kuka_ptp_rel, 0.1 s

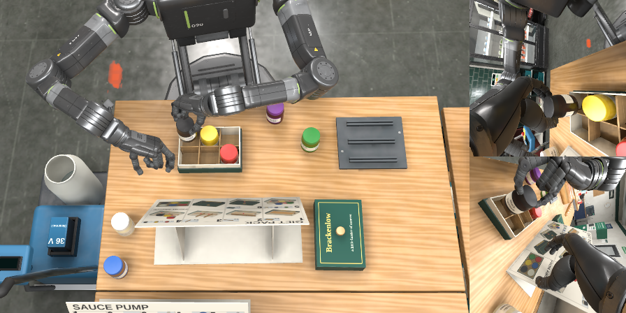R joints 89 55 -55 97 100 -73 -59, 560 -220 171, 49 0 -87, -1 100 0, 60, tips 15 9 124, 24 84 125, 6 84 126, -10 40 66, -21 40 59. L joints 90 11 -61 89 108 -79 -82, 432 -120 150, 27 -45 -85, 86 52 0, 44, tips 15 -17 124, 24 -76 125, 6 -75 125, -10 -42 56, -22 -42 50. Torso joints 185. Base. Camera 1119 -21 1530, -38 1 -93, 16 99 -5

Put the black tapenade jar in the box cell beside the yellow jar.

L: GRIP(28.9)
